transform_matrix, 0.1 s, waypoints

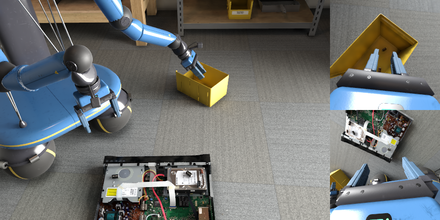R 450 33 389, 7 6 -100, -8 -99 -6, 94. L 231 680 135, 51 37 -78, 58 -81 0, 36. Camera 1134 -207 1032, -61 43 -67, 62 78 -6
right matrix: 0.994 -0.079 0.070 0.450 -0.084 -0.995 0.058 0.033 0.065 -0.064 -0.996 0.389; gripper: 0.094
left matrix: 0.636 0.581 0.508 0.231 0.451 -0.814 0.367 0.680 0.627 -0.004 -0.779 0.135; gripper: 0.036

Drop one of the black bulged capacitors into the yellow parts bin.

right matrix: 0.994 -0.079 0.071 0.450 -0.084 -0.995 0.059 0.033 0.065 -0.064 -0.996 0.389
left matrix: 0.693 0.480 0.538 0.256 0.371 -0.877 0.306 0.654 0.618 -0.013 -0.786 0.179
